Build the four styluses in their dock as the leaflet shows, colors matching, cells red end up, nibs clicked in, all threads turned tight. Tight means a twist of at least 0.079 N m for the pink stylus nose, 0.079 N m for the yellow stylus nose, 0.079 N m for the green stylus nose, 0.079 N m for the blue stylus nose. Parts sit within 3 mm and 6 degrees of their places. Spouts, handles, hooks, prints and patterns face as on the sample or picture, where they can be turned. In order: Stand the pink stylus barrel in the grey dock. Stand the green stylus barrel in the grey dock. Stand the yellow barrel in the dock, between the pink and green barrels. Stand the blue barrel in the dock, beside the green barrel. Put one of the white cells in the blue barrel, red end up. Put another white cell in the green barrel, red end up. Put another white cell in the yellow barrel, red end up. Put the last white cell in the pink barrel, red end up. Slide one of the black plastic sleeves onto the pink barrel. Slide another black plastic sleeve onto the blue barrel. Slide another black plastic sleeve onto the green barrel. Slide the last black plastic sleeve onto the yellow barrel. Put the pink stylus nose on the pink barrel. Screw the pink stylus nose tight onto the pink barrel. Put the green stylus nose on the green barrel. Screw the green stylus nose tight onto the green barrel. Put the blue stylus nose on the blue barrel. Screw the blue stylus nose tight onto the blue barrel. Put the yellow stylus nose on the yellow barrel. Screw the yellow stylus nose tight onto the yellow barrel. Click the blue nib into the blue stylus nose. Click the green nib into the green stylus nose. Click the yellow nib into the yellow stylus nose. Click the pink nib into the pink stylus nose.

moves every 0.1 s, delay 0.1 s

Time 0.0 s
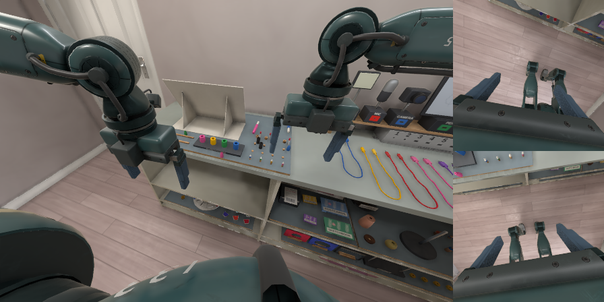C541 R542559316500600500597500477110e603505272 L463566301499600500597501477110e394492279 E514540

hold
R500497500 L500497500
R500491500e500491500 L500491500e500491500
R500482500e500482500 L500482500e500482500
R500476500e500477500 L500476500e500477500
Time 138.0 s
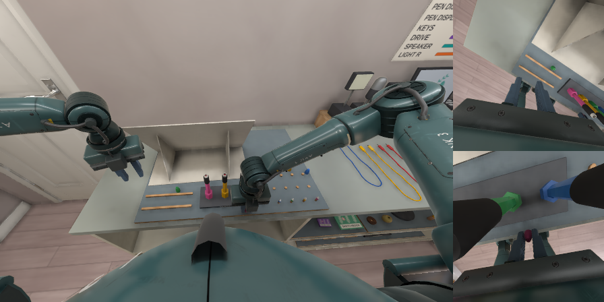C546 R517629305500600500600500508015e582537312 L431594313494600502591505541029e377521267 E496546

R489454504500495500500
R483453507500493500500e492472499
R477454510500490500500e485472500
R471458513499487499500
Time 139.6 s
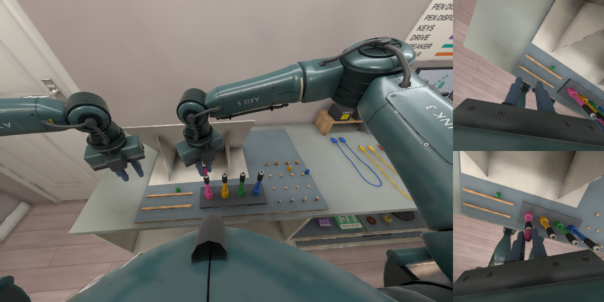C546 R483595320500600500582500557015e556522315 L431594313494600502591505541029e377521267 E496546

R500502500
R501506500
R501508500
R500506500
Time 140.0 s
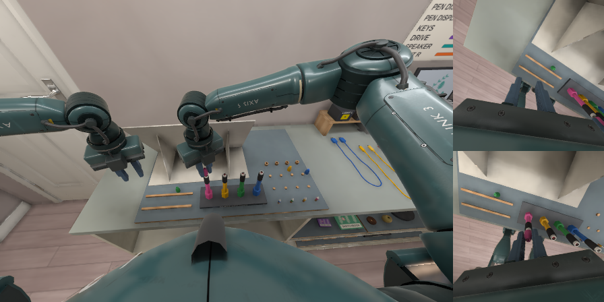C546 R484597320500600500583499556015e556523315 L431594313494600502591505541029e377521267 E496546

R500504500
R500503500
R500504500
R500504500
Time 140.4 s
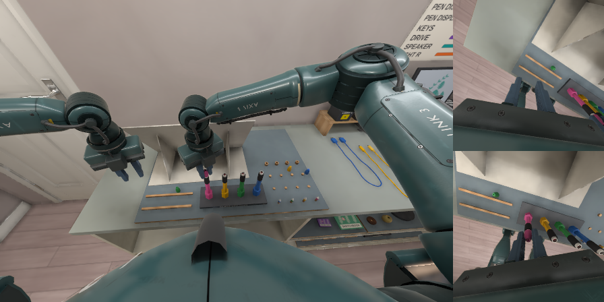C546 R484599320500600500583500556015e556524315 L431594313494600502591505541029e377521267 E496546

R500503500e499497499
Re499496499
hold
R500502500
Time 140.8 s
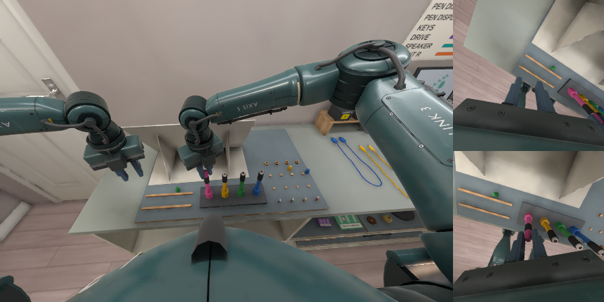C546 R483599320500600500583500556015e556523315 L431593313494600502591505541029e377521267 E496546

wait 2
R500502500500523500508
R500502500500546500500
R500502500500555500500
R500502500500556500500
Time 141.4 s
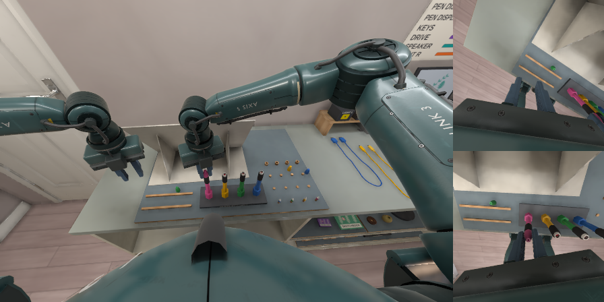C546 R483599320500600500596500527016e555522315 L431593313494600502591505541029e377520267 E496546

R500502500500556500500
R500502500500556500500e496491498
R501502500500557500500
R501502500500557500500
